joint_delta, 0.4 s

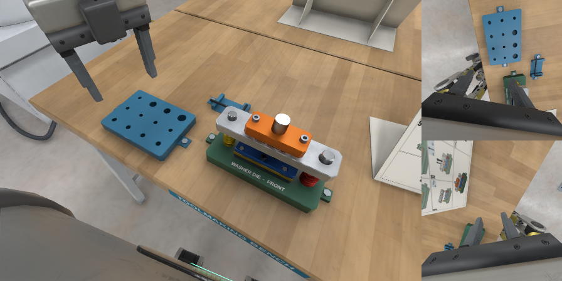R joints 135 80 -106 132 -65 106 119, 280 -300 217, 1 0 -100, -91 -42 -1, 41. L joints 98 65 -70 131 111 -107 -53, 301 234 206, 1 -1 -100, 84 -54 1, 77. Torso joints 399. Base. Head 20 54. Camera 108 25 402, 55 20 -81, 34 -94 0

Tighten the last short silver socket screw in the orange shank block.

R499500499501498499500500 L522643505506516463370500 T501 B500500500
